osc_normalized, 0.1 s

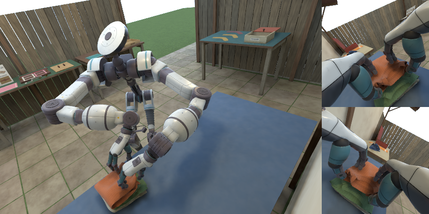R 754 75 101, 24 -5 -97, 75 -62 22, 50, tips 22 23 153, 30 93 155, 6 93 154. L 842 145 101, 1 -25 -97, -48 84 -23, 50, tips 22 -23 153, 30 -93 155, 6 -93 154. Base. Camera 1312 416 828, -82 -12 -56, -4 99 -15

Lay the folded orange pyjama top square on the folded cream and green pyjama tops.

[-0.009, 0.008, -0.001, 0.007, 0.014, -0.001, 0.16, 0.000, 0.000, 0.000, 0.000, 0.000, 0.000, 0.000, 0.000, 0.000, -0.008, 0.008, 0.000, 0.009, 0.003, -0.001, 0.16, 0.000, 0.000, 0.000, 0.000, 0.000, 0.000, 0.000, 0.000, 0.000, 0.000, 0.000, 0.000]
